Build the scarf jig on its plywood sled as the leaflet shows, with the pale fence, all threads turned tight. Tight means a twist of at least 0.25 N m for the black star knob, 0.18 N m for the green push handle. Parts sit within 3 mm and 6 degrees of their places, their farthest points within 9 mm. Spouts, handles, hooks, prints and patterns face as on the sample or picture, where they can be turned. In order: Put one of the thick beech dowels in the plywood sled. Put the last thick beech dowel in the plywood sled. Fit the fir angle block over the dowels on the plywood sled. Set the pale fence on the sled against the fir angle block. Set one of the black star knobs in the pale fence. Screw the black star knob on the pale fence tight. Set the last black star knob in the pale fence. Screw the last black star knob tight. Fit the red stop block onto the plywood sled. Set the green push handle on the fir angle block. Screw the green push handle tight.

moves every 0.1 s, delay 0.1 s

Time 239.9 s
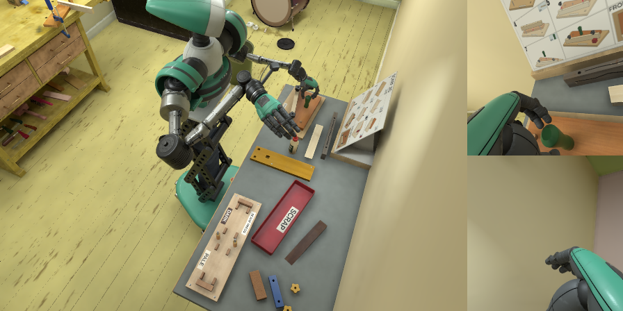C553 R555686420567557453500437422096t515488623i521606624m504606625r487607622l472604602e462709412 L611809585500600498403499474038t515480624i523427626m506427625r490461565l479461559e514769626

L500500499501443501500r500499501
L500500499501443501500r500499501
L500499498501449501500
L500499498502458501500
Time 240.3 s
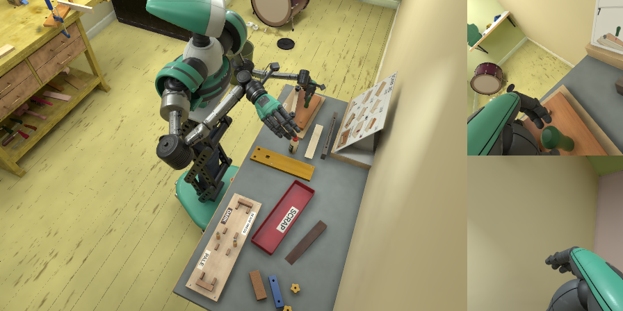C553 R555686419567557453500437422096t515488623i521606624m504606625r487607622l472604602e462709412 L611810585501600498452498412038t515480624i523427626m506427625r490460566l479461560e522778602

L500499498501470501500e520495474
L499500498501481501500
L499500500501491501500e509496498
L500500500500497500500
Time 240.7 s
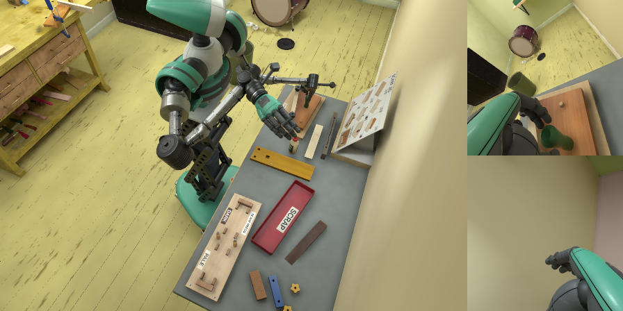C553 R555686419567557453500437422096t515488623i521606624m504606625r487607622l472604602e462709412 L611809584500600500489500401038t515480624i523427626m506427625r490460566l479461560e530776590

hold
hold
L499499500500501500500t500498500i500501500
L499499500500503500500t500493500i500507500m500506500
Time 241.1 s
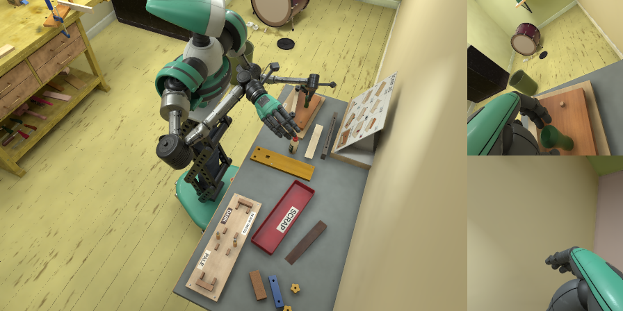C553 R555686420567557453500437422096t515488623i521606624m504606625r487607622l472604602e462709412 L611809584500600499490499400038t515479624i523427626m506427625r490460566l479461560e531776591

L500500500500507500500t500488500i500512500m500511500
L500500500500514500500t500489500i500512500m501511500
L500500501500528500500t501497499i500502499m500499500
L500501500500542500500t501490497i499504498m500501498r500500498l500499498
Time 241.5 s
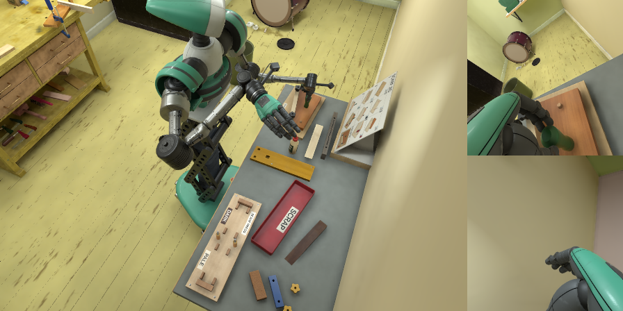C553 R555686420567557453500437422096t515488623i521606624m504606625r487607622l472604602e462709412 L611809584500600499475500403027t515475626i524433627m506433626r490460566l479461560e529777593

L500501500500550500500t502483494i498506497m500504497r500500497l501500497e476497550
L500500501500552500500t502482495i499508498r500500497l501500497
L500500501500552500500t501482495i499511497m500507498r500500497l501499497
L501500501500551500500r500500497l501499497
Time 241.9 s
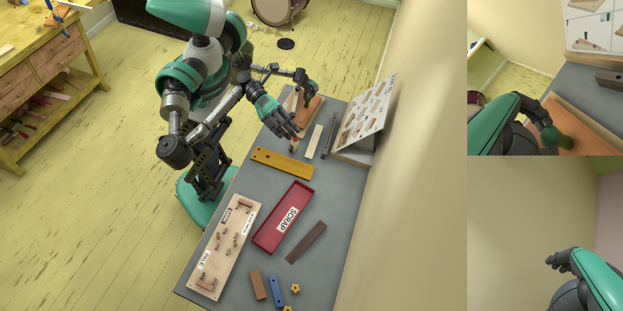C553 R555686419567557453500437422096t515488623i521606624m504606625r487607622l472604602e462709412 L611810584499600500418499443026t516473624i524431626m506432625r490460563l479461557e519776612

L501500500499551500500r500500497e492471551
L501500500499552500500r500500497l500500498
L500500500499552500500
L500500500499551500500r500499498l500500498
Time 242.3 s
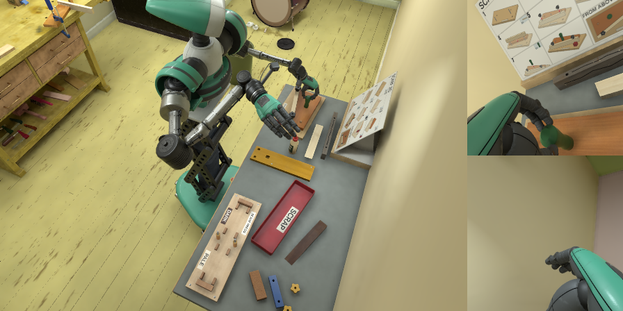C553 R555686420568557453500437422096t515488623i521606624m504606625r487607622l472604602e462709412 L611810584499600500401499514026t515473624i524432625m506432625r490460559l479460554e516764632

L501500500499550500500e522460527
L501500500499549500500
L501500500499548500500t503482495r499499499l500499499e525484501
L500500500499548500500
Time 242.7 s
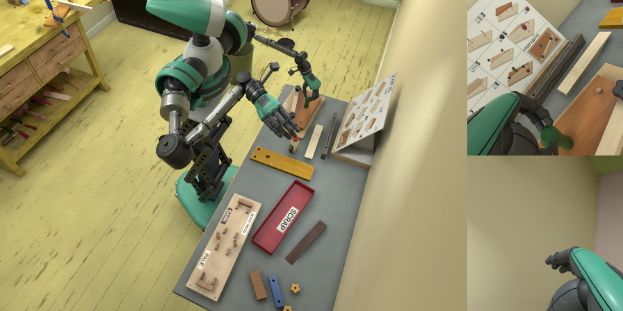C553 R555686420567557453500437422096t515488623i521606624m504606625r487607622l472604602e462709412 L611810585499600500434499576026t515473624i524432625m506433625r491459558l479460552e524748644

L500500500499550501500
L500500499500552501500r500499499l500499499
L500500499500552500500
L500501499500551500500
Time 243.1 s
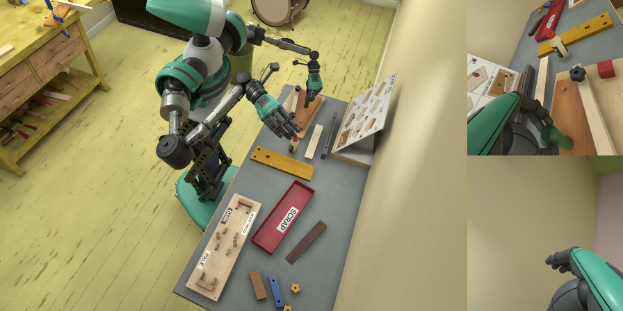C553 R555686420567557453500437422096t515488623i521606624m504606625r487607622l472604602e462709412 L611810585499600500501500600026t516473624i524432625m506433625r490458556l478459551e536749637

L500500499500546500500
L500500499500539500500
L500500499500528500500
L499500499500518500500
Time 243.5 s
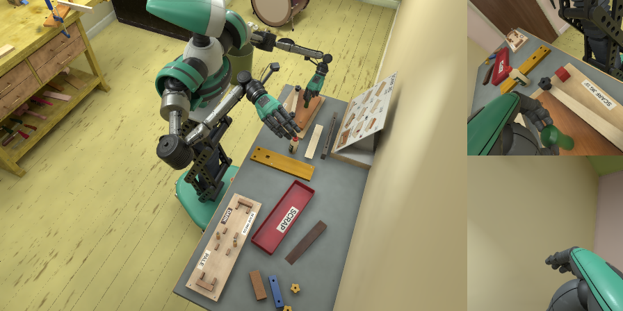C553 R555686420567557453500437422096t515488623i521606624m504606625r487607622l472604602e462709412 L611810584499600500559501581026t516473624i524432625m506433625r490457556l478458551e550749624

L499500500501509500500
hold
hold
L499499500500498500500t500489498i499506499m500504499
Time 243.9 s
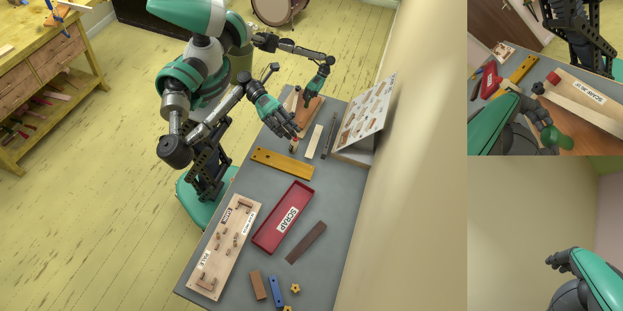C553 R555686420567557453500437422096t515488623i521606624m504606625r487607622l472604602e462709412 L611810584499600500568500573026t516473624i524432625m506433625r490457556l478458551e553748620

L499499500500496500500t500498500i500501500m500501500
L499499500500490500500t500501500i500499500m500499500
L499499500500481500500i500498500m500498500
L499500500500465500500t501501500i500498500m500498500
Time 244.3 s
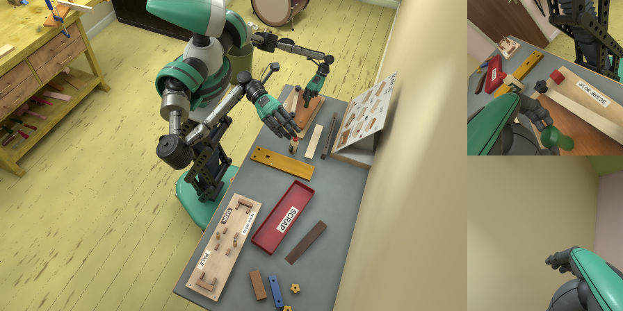C553 R555686419567557453500437422096t515488623i521606624m504606625r487607622l472604602e462709412 L611810584499600500560500580029t515476625i525431626m506432625r490457556l478458551e552749622

L499500501500451500500t501501500i500497500m500497500
L499500502500444499500t501504500i500496500m500496500r500501502l500501502
L499499501500442499500r500501504l500501503
L500499500500443499500i499498500m500498500r500503505l501502506
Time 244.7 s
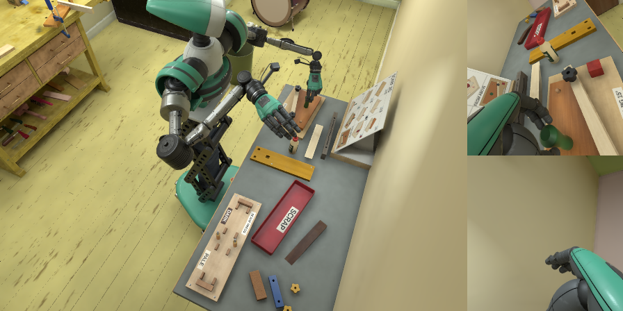C553 R555686420567557453500437422096t515488623i521606624m504606625r487607622l472604602e462709412 L611810585499600501495499600036t516479625i524427626m506428625r490458557l478459552e539749635

L500499498499446499500t500501500m500499500r500501506l500501504e464500519
L500499498499448499500l500500502e462522502
L500500500500448499500r500499503l500500502e464532490
L500500501500446499500r500500502
